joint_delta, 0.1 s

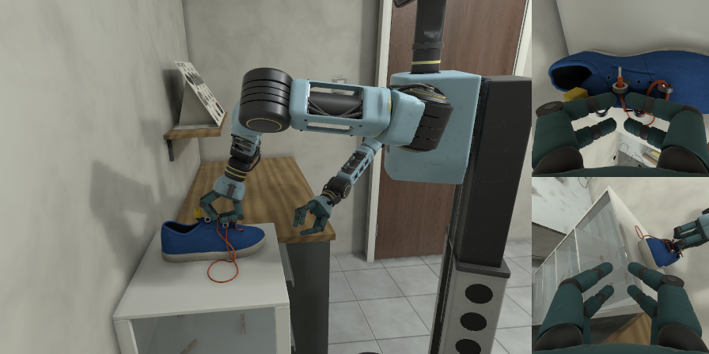R joints 26 55 -82 111 27 8 44, 356 -16 9, 36 88 -31, 63 2 78, 19, tips 19 -18 131, 19 18 131, -19 18 131, -19 -18 131. L joints 104 27 -126 96 -107 69 -77, 549 184 98, 34 30 -89, -80 -41 -44, 9, tips 19 13 109, 19 -12 109, -19 -12 109, -19 12 109. Torso joints 785. Base. Camera 112 880 500, 36 -88 -33, -93 -36 -5

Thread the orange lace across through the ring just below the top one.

Rt500500500i500499500m500499500r500501500 L500500500500500500500503t500501500i500498501m500498501r500502500 B500500500
